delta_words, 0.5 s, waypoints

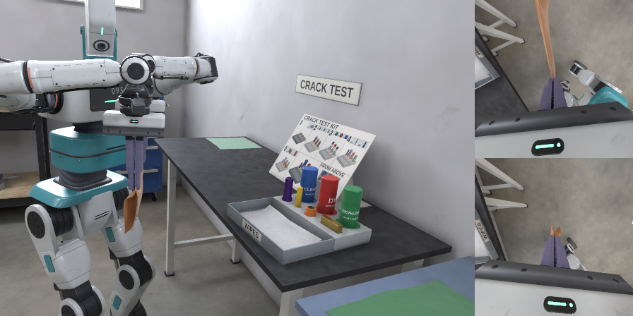R -218 305 781, -1 100 0, -98 -1 -18, 3. L -255 304 982, 0 100 0, -98 0 -18, 2. Base. Camera 489, 2 28 96, 100 -8 0

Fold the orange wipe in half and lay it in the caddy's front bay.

R right 0 open 2 L left 1 down 1 cw 1 close 1 B642516620
